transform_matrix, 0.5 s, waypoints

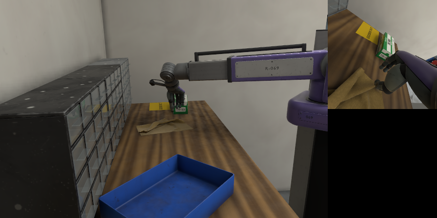R 162 -646 74, -3 -1 -100, -90 -44 4, 34, tips 15 23 122, 21 72 123, 4 72 123, -12 73 119, -28 74 108. Camera 1093 163 423, -70 -66 -28, -68 73 -3
matrix: 0.435 -0.900 -0.034 0.162 -0.900 -0.435 -0.012 -0.646 -0.004 0.036 -0.999 0.074; gripper: 0.034; thumb: 0.015 0.023 0.122; index: 0.021 0.072 0.123; middle: 0.004 0.072 0.123; ring: -0.012 0.073 0.119; little: -0.028 0.074 0.108

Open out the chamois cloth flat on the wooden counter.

matrix: 0.873 -0.487 -0.014 0.174 -0.487 -0.872 -0.035 -0.670 0.005 0.038 -0.999 0.063; thumb: 0.015 0.023 0.121; middle: 0.004 0.072 0.122; ring: -0.013 0.073 0.119; little: -0.028 0.074 0.107
